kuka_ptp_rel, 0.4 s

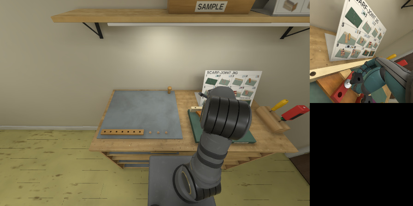R joints -13 15 -40 115 -28 26 59, 450 -227 1000, 0 0 -100, 49 -87 0, 29, tips 13 18 105, 20 59 105, 5 60 105. Torso joints 574. Base. Head 0 49. Camera 18 158 1544, 66 0 -75, 0 -100 0

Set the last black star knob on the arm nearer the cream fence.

PTP_REL {A1 0.52, A2 0.12, A3 0.40, A4 0.05, A5 0.57, A6 -0.30, A7 -0.95}
GRIP(14.5)
